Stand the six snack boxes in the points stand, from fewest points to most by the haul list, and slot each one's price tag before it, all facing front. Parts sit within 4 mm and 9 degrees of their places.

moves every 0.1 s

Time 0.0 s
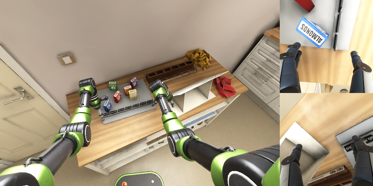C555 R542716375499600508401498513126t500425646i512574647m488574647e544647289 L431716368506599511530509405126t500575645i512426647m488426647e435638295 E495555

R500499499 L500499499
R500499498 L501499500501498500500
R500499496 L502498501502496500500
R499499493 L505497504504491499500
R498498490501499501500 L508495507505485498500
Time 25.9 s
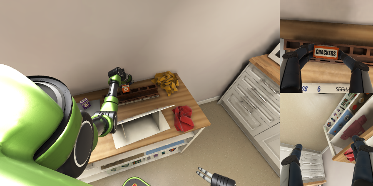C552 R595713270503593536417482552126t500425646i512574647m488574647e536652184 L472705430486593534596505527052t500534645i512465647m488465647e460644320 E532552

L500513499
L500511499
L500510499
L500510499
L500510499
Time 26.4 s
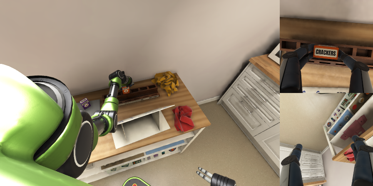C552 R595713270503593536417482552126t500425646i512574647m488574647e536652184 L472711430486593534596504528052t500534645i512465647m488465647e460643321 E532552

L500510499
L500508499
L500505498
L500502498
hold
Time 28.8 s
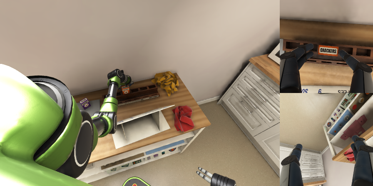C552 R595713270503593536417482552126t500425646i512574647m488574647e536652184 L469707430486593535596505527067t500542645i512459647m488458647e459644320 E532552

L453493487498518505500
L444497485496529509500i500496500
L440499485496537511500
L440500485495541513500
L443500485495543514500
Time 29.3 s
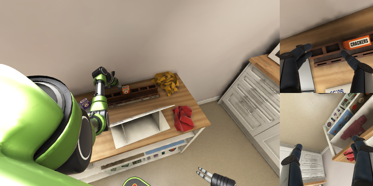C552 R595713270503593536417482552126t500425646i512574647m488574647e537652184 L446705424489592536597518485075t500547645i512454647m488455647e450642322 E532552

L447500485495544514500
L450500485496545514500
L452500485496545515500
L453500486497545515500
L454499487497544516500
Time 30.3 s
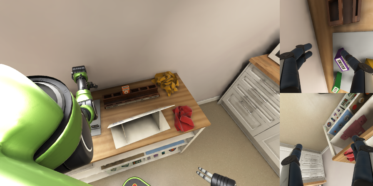C552 R595713270503593536417482552126t500425646i512574647m488574647e537652184 L404706414499592539495539408076t500547645i512454647m488455647e437635328 E532552

L455500488501544517500
L455500487501544517500
L453500487502544518500
L452500487503544518500
L450500486503544518500
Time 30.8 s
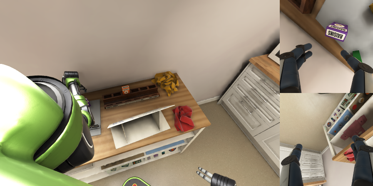C552 R595713270503593536417482552126t500425646i512574647m488574647e537652184 L384707409504591541431532435076t500547645i512454647m488455647e433639321 E532552

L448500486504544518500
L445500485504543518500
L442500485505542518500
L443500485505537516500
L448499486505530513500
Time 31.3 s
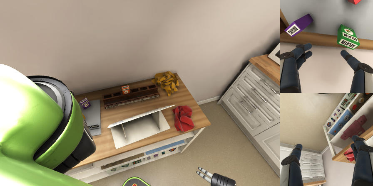C552 R595713270503593536417482552126t500425646i512574647m488574647e537652184 L360708403509591541401513492076t500547645i512454647m488455647e426640314 E532552

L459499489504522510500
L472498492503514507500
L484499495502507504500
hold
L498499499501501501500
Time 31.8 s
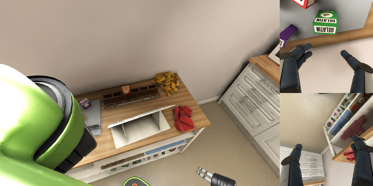C552 R595713270503593536417482552126t500425646i512574647m488574647e537652184 L348708400509590543401503514076t500547645i512454647m488455647e419637313 E532552

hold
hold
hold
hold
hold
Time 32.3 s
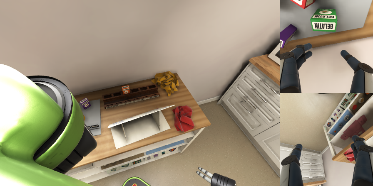C552 R595713270503593536417482552126t500425646i512574647m488574647e537652184 L348708401509590543401503515076t500547645i512454647m488455647e419637313 E532552

hold
hold
L501499495
L502499491499499500500
L502499484497498500500
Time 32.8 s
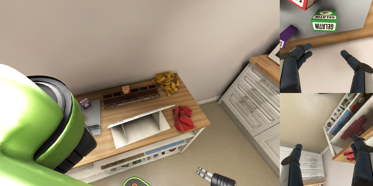C552 R595713270503593536417482552126t500425646i512574647m488574647e537652184 L348708399509590543401503514076t500547645i512454647m488455647e420638312 E532552

L503498478495497500500
L503498474493496501500
L503498473493496501500
L503498479494497500500
L502499485
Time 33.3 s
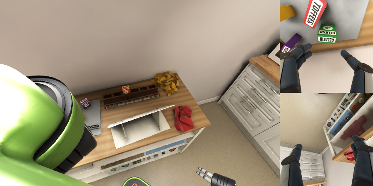C552 R595713270503593536417482552126t500425646i512574647m488574647e537652184 L349707390506593535400503509076t500547645i512454647m488455647e423643308 E532552

L501500491498499500500
hold
hold
hold
L501501499
L501506499
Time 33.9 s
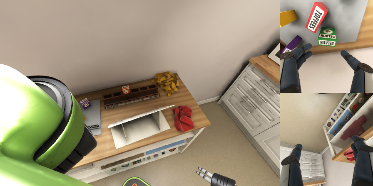C552 R595713270503593536417482552126t500425646i512574647m488574647e537652184 L349708388506594534400503508076t500547645i512454647m488455647e424643307 E532552

L501513499
L500520499
L500525499
L500525499501500500500t500496500i500504500m500504500
L501520499i500503500m500503500
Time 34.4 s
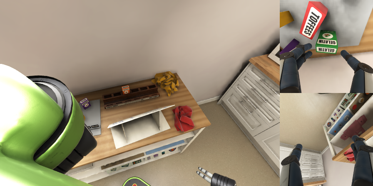C552 R595713270503593536417482552126t500425646i512574647m488574647e537652184 L349717388506594534400503508075t500547645i512455647m488455647e422642308 E532552

L501513499m500503500
L501506499t500495500i500504500m500504500
Lt500489499i500508499m500508499
Lt500500501i500501500m500501500
Lt500497500i500503500m500503500
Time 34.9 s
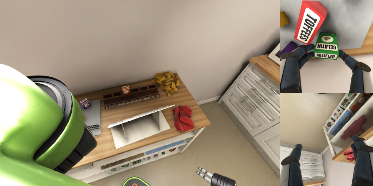C552 R595713270503593536417482552126t500425646i512574647m488574647e537652184 L349720388506594534400503508058t500537645i512462646m488462646e422641309 E532552

Lt500495500i500505500m500505500
Lt500495500i500505500m500505500
Lt500495500i500505500m500505500
Lt500497500i500502500m500502500
Lt500490498i500506499m500506499
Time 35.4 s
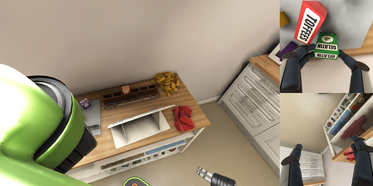C552 R595713270503593536417482552126t500425646i512574647m488574647e537652184 L349721388506594534400503508055t500536646i512464647m488464647e422641309 E532552

Lt500485496i500511498m500511498
Lt500484496i500512498m500512498
Lt500484497i500513498m500513498
Lt500485497m500514498
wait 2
L500494499
L501487499
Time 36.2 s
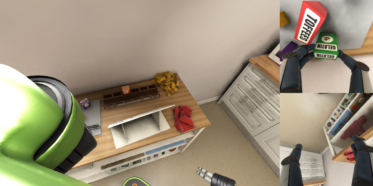C552 R595713270503593536417482552126t500425646i512574647m488574647e537652184 L349720388506594534400503508052t500534645i512465646m488465647e422641309 E532552

L503476499500499500500
L506465501500498500500
L513456504500497500500
L522452508500497500500
L534454512500496499500
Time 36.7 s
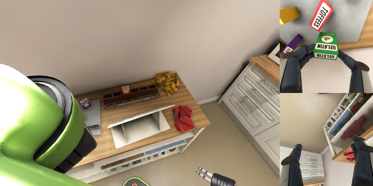C552 R595713270503593536417483552126t500425646i512574647m488574647e537652184 L353706389504594534400503505052t500534645i512465646m488465647e427645306 E532552

L544461516500495499500
L553470519500494499500
L558478522500494499500
L562486523500493499500
L563491524500493499500
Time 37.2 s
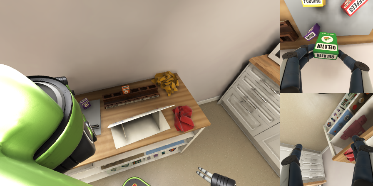C552 R595713270503593536417483552126t500425646i512574647m488574647e537652184 L375693398502594535400504496052t500534645i512465646m488465647e437648306 E532552

L563496524500493500500
L563498524500493500500
L563499523501493499500
L564500523501493499500
L563502523501494499500
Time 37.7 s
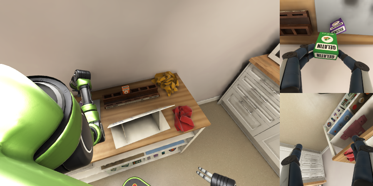C552 R595713270503593536417483552126t500425646i512574647m488574647e537652184 L403693409499594535401504485052t500534645i512465646m488465647e447649309 E532552

L563504523500494499500
L561509522500495499500
L557514521500495499500
L545520516500496500500
L533524511
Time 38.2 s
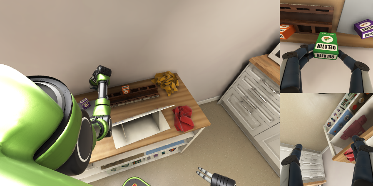C552 R595713270503593536417482552126t500425646i512574647m488574647e536652184 L428698418496593535403505477052t500534645i512465646m488465647e455646316 E532552

L519522505
L509517502501499499500
L502509500
hold
hold
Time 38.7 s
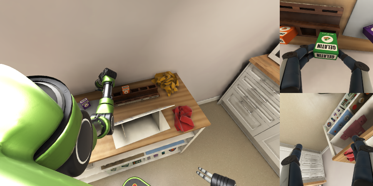C552 R595713270503593536417482552126t500425646i512574647m488574647e536652184 L433705420496593536403505475052t500534645i512465646m488465647e457645318 E532552

L500499498
hold
hold
L501502499
L501505499
L502507499
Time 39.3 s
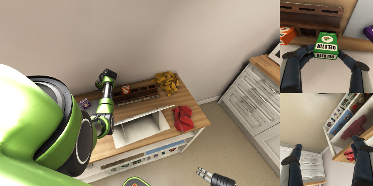C552 R595713270503593536417482552126t500425646i512574647m488574647e536652184 L433706420496593536403505475052t500534645i512465646m488465647e457645318 E532552

L501507499501500501500
L501507499
L501508499
L501509499
L500510498
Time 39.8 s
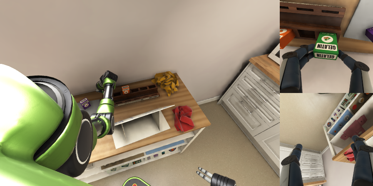C552 R595713270503593536417482552126t500425646i512574647m488574647e536652184 L433710420495593536403505475052t500534645i512465646m488465647e457645319 E532552

L500511498
L500510499
L500508499
L500505499
L500503498
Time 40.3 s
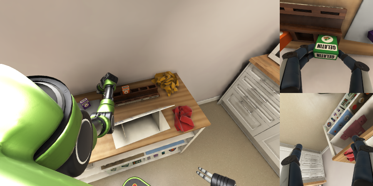C552 R595713270503593536417482552126t500425646i512574647m488574647e536652184 L433714420495593536403505475052t500534645i512465646m488465647e457644319 E532552

hold
hold
hold
Lt500489498i500510498m500510498
Lt500496500i500503500m500504500
Lt500501500i500499500m500499500
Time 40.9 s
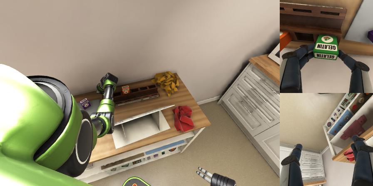C552 R595713270503593536417482552126t500425646i512574647m488574647e536652184 L433714420495593537403505475053t500534645i512464647m488464647e457644320 E532552

Lt500502500i500498500m500498500
Lt500503500i500497500m500497500
Lt500504500i500496500m500496500
Lt500507500i500495500m500495500
Lt500505500i500497500m500497500
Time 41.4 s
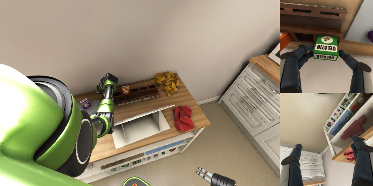C552 R595713270503593536417482552126t500425646i512574647m488574647e536652184 L433715420495593536403505475065t500541645i512459647m488459647e457644319 E532552

Li500499500
hold
L500498499
L500494499
L500489499
L499481498
L497476496500501500500
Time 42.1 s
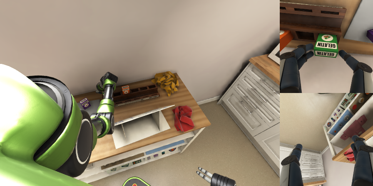C552 R595713270503593536417482552126t500425646i512574647m488574647e536652184 L433712420495593536403505475067t500542645i512458647m488459647e457645319 E532552

L489477491
L480483485500502500500t500495500i500504500m500504500
L467491477500504500500i500505500m500505500
L458495471500505500500t500495500i500505500m500505500
L450498465500506500500t500495500i500505500m500505500
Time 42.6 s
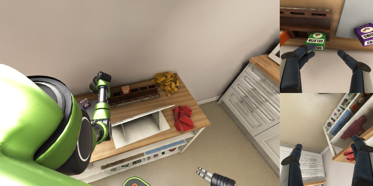C552 R595713270503593536417482552126t500425646i512574647m488574647e536652184 L423705414497593536402505480058t500538645i512462647m488462647e453649311 E532552

L448500463500507500500t500496500i500505500m500505500
L446501462501508500500t500498500i500502500m500502500
L446501462501508501500t500493499i500506499m500506499
L446500462501509501500t500497500i500502500m500502500
L446500462501509501500t500492499i500507499m500507499
